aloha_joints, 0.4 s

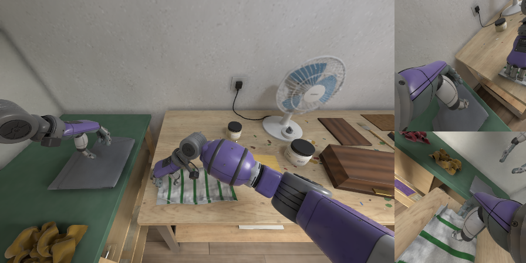R joints 55 12 -67 84 66 -63 -37, 380 115 187, 0 0 -100, -6 100 0, 44, tips 15 18 124, 21 76 125, 4 76 126, -12 77 122. L joints 25 77 -17 118 68 -58 17, 419 324 345, 0 0 -100, -96 29 0, 43, tips 15 -18 124, 21 -76 126, 4 -77 126, -13 -76 122. Torso joints 527. Base. Head 0 43. Camera 101 0 721, 73 0 -68, 0 -100 0
[0.442, 1.348, -0.304, 2.063, 1.189, -1.012, 0.297, 0.45, 0.015, -0.018, 0.124, 0.021, -0.076, 0.126, 0.004, -0.077, 0.126, -0.013, -0.076, 0.122, 0.965, 0.209, -1.164, 1.466, 1.159, -1.104, -0.640, 0.45, 0.015, 0.018, 0.124, 0.021, 0.076, 0.125, 0.004, 0.076, 0.126, -0.012, 0.077, 0.122, 0.527, 0.000, 0.000, 0.000, 0.001, 0.752]

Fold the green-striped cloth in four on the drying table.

[0.442, 1.349, -0.304, 2.063, 1.189, -1.012, 0.297, 0.46, 0.015, -0.018, 0.124, 0.021, -0.075, 0.125, 0.004, -0.076, 0.125, -0.013, -0.076, 0.122, 0.957, 0.205, -1.168, 1.446, 1.158, -1.090, -0.657, 0.46, 0.015, 0.017, 0.124, 0.021, 0.076, 0.125, 0.004, 0.076, 0.126, -0.012, 0.077, 0.122, 0.527, 0.000, 0.000, 0.000, 0.002, 0.753]
